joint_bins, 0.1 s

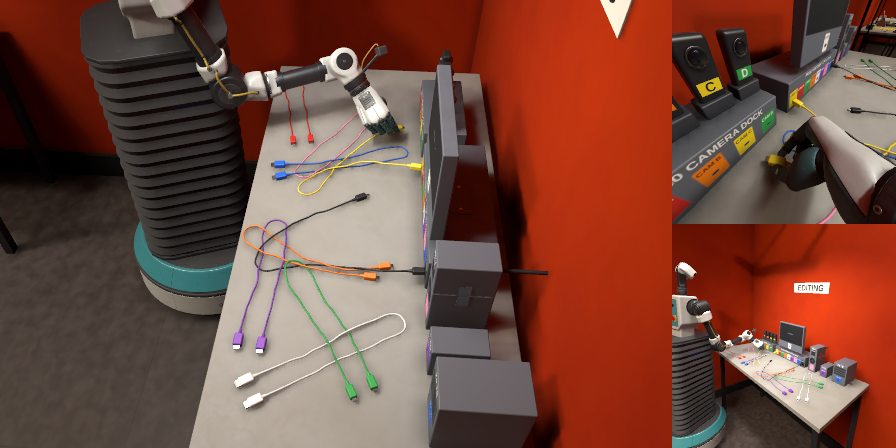R joints 16 5 82 -36 -70 109, 542 -377 36, 56 -3 -83, -5 -100 0, 3, tips 15 33 124, 16 57 126, 6 43 71, -10 40 63, -21 39 57. Torso joints 366. Base. Camera 16 -1612 1089, 19 65 -73, 96 -28 0

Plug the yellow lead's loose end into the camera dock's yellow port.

137 125 114 120 121 143 0 128 128 128 128 128 128 128 128 128 128 128 128 128 128 128 128 128 128 128
